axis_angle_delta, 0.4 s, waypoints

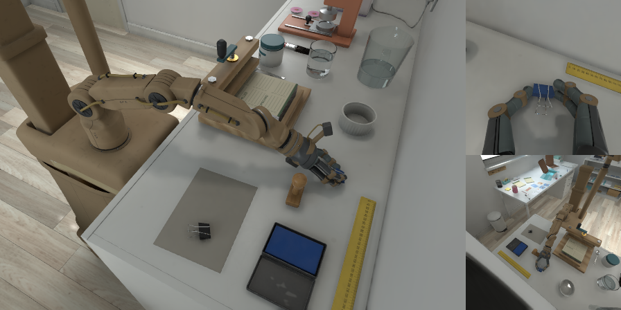R 677 105 877, 85 19 -50, 33 -92 21, 29, tips 0 -22 122, 10 21 123, -10 21 124. Camera 640 -379 1440, -28 57 -77, 90 45 1

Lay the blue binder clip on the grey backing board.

position: -0.9 -0.2 2.4; gripper: 1.0; thumb: 0.0 0.4 -0.1; index: 0.0 -0.3 -0.1; middle: 0.0 -0.5 -0.1
